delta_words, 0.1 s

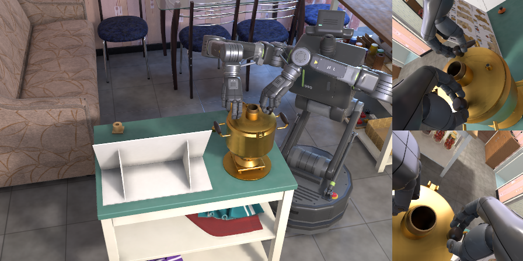R 149 982 1308, 0 100 1, 2 1 -100, 18, tips 16 31 124, 24 63 125, 6 64 125, -9 40 59, -21 40 54. L 281 980 1336, 0 100 -1, 85 0 52, 19, tips 16 -30 124, 24 -63 125, 6 -64 125, -10 -40 61, -21 -39 55. Base. Camera 1975, 0 63 77, 100 0 0

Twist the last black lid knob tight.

R left 1 near 1 cw 28 close 15t500506498i499497499m500497498r500500499l500501498 L near 1 cw 28 close 15t498494498i500501500m500503499r500500498l500500499 B500500500
